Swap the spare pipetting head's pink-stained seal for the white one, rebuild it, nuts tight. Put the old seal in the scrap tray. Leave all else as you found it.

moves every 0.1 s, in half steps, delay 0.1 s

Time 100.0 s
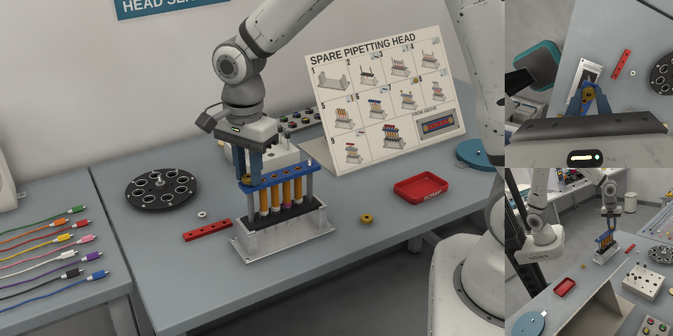C532 R491627441500600500416500554025e554512403

R500500500500380500500
R500500500500380500500
R500500500500378500500
R502500499500386500510
R502500499500426500507
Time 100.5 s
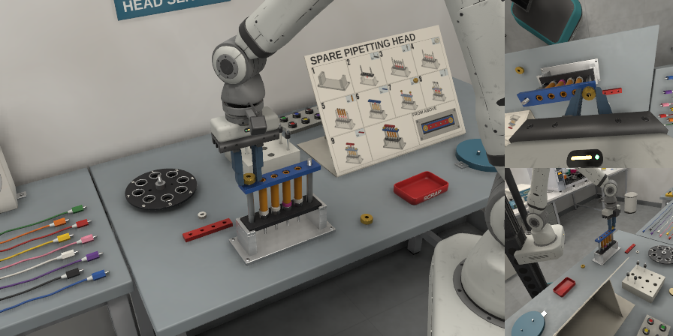C532 R491627441500600500411500454025e554512403

R502500499500470500500
R500500500500494500500
R500500500500508500500
R500500500500546500500
R500498500500590500500
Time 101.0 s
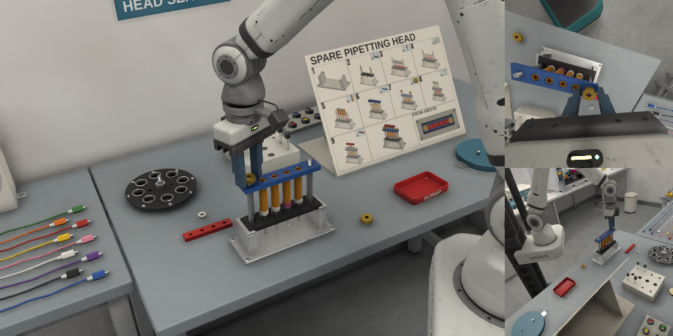C532 R491627441500600500430500429032e554512403

R500498500500614500500
R500500500500620500500
R500500500500620500500
R500500500500620500500
R500500500500620500500
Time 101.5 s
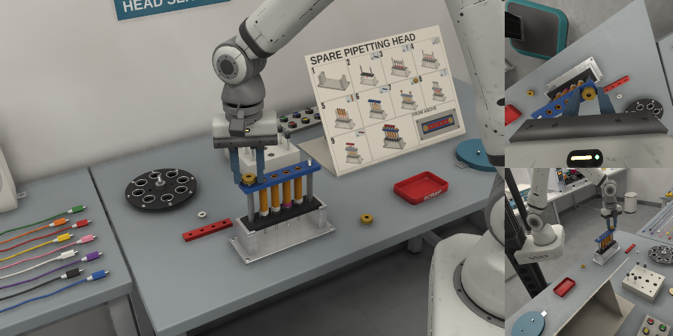C532 R491627441500600500401500511032e554512403

R500500500500620500500
R500500500500622500500
R500500500500622500500
R500498500500620500500
R500498500500620500500
